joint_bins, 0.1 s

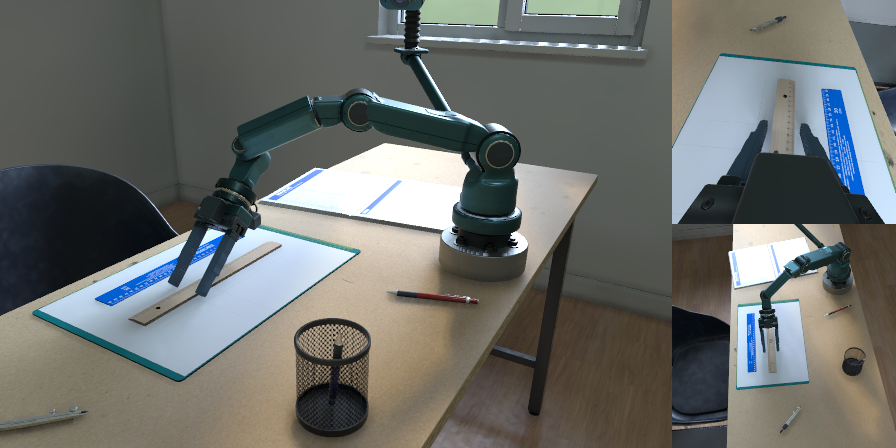R joints 13 69 45 52 51 -87, 496 2 19, 51 50 -70, 70 -71 1, 47. Camera 465 826 439, -22 -90 -37, -97 23 1

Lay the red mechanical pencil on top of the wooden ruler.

127 122 135 124 128 134 151
